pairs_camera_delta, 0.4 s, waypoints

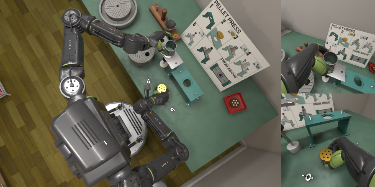R 126 -26 1107, 9 -48 87, 99 14 -3, 31, tips 16 15 124, 15 78 125, 6 44 69, -10 40 62, -21 39 56. L 139 -227 914, 65 37 66, -38 91 -12, 48, tips 14 -16 124, 23 -79 125, 5 -79 125, -11 -43 56, -22 -42 51. Base. Camera 1106, 0 -14 -99

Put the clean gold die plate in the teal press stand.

R: position x=+0 y=+0 z=-8 rotation rx=+0.0 ry=-0.4 rz=+0.0 grip=-15 thumb thumb_x=+0 thumb_y=+23 thumb_z=-4 index index_x=+2 index_y=-23 index_z=-4 middle middle_x=+0 middle_y=+0 middle_z=-4 ring ring_x=+0 ring_y=+0 ring_z=-3 little little_x=+0 little_y=+0 little_z=-3 | L: position x=+0 y=+0 z=-2 rotation rx=+0.0 ry=+0.1 rz=+0.0 grip=-15 thumb thumb_x=+4 thumb_y=-33 thumb_z=-10 index index_x=-2 index_y=+18 index_z=-3 middle middle_x=+0 middle_y=+16 middle_z=-4 ring ring_x=+0 ring_y=+0 ring_z=+0 little little_x=+1 little_y=+0 little_z=+1 | base forward=+0 left=+0 turn_left=+0.0
